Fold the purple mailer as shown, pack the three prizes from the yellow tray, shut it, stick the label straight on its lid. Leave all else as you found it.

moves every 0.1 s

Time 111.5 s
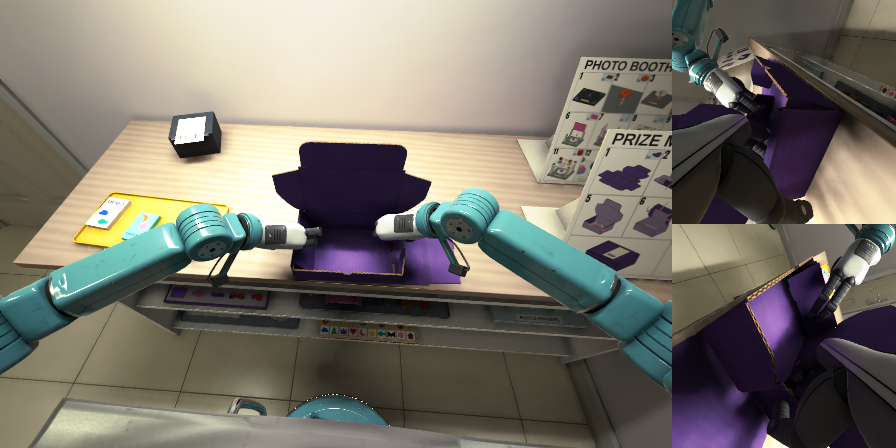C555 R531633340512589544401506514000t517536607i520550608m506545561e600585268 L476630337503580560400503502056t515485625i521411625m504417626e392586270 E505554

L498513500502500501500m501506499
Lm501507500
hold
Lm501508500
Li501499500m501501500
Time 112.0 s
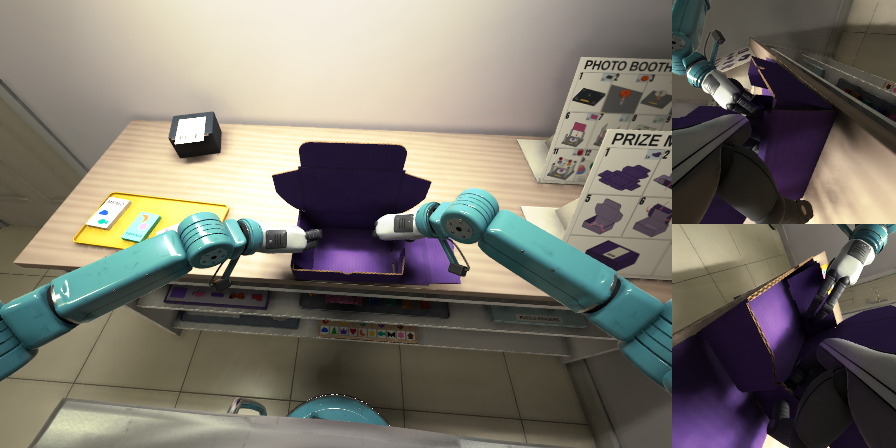C555 R531633340512589544401506514000t517536607i520550608m506545561e600585269 L476631337504578562400504502056t515485625i521412625m503418626e392587269 E505554

Lt502485500m501499500
Lt502476499
Lt503473497i500512501m501512500
Lt503473494i500517501m501515500
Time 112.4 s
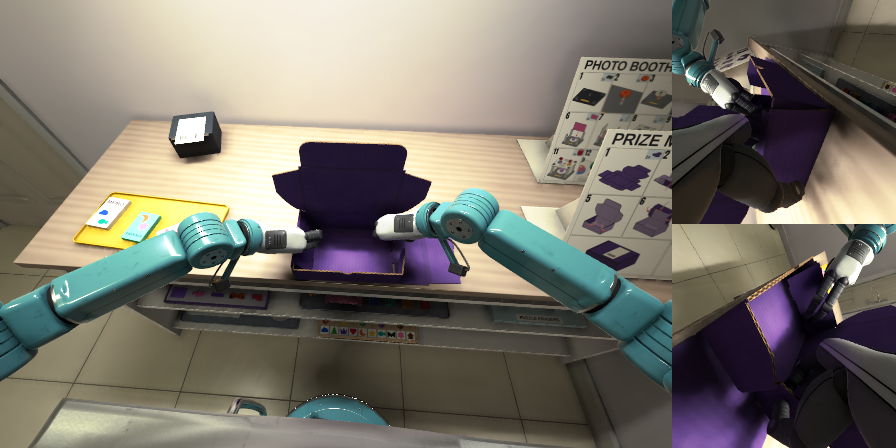C555 R531633340512589544401506514000t517536607i520550608m506545561e600585269 L476632337504579562400503502032t518461623i521412625m503417626e392587269 E505554

Lt503481494
hold
Lt502483492
Lt503477489
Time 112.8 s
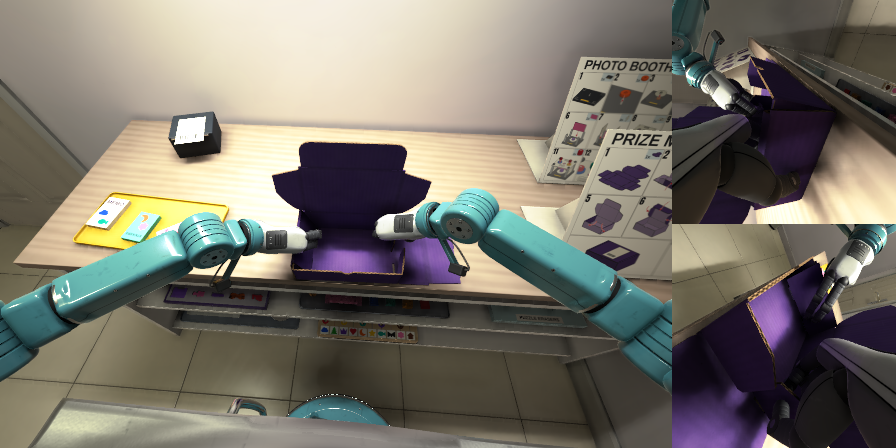C555 R531633340512589544401506514000t517536607i520550608m506545561e600585269 L476632337504579562400503502023t519454621i521414626m503419627e392587269 E505554

Lt503473486
Lt503472485
Lt502472484
Lt501473484
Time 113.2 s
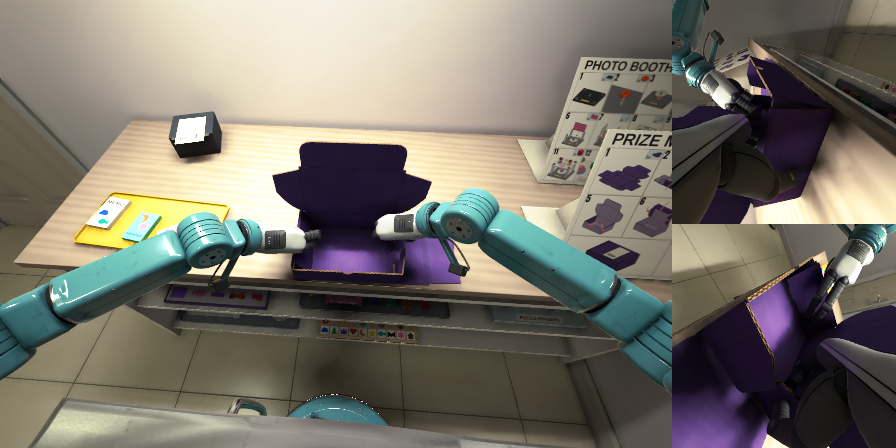C555 R531633340512589544401506514000t517536607i520550608m506545561e600585269 L476632337504579562400503502021t519450621i521412626m503416627e392586269 E505554

Lt500482491i500513500m501512499
L500504502497499502500t500492496i500506500m500506499
L502502503495500503500t501500500i501500500m500501500
R501512498 L503500503494500503500t501501500i500499500m500499500
L504498503494500502500t500501499i500498500m500498500
